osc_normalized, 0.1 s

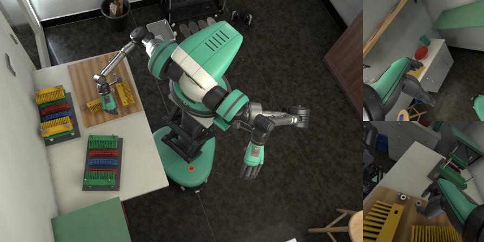R 272 -355 57, -17 13 -98, 59 81 0, 16, tips 15 24 124, 15 67 125, 6 44 74, -10 40 66, -21 39 60. L 198 401 482, 1 0 -100, -87 -50 -1, 96, tips 15 12 123, 21 -106 124, 4 -106 125, -13 -107 122, -28 -104 102. Base. Camera 727 388 1766, -35 -22 -91, -65 75 7

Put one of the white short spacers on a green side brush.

[0.000, 0.000, 0.000, 0.000, 0.000, 0.000, 0.65, 0.000, 0.000, 0.000, 0.000, 0.000, 0.000, 0.000, 0.000, 0.000, 0.000, 0.000, 0.000, -0.002, 0.000, -0.008, 0.000, 0.000, 0.000, 0.000, 0.000, 0.000, -1.00, 0.000, 0.000, 0.000, 0.000, 0.000, 0.000, 0.000, 0.000, 0.000, 0.000, 0.000, 0.000, 0.000, 0.000, 0.000, 0.000, 0.000, 0.000]
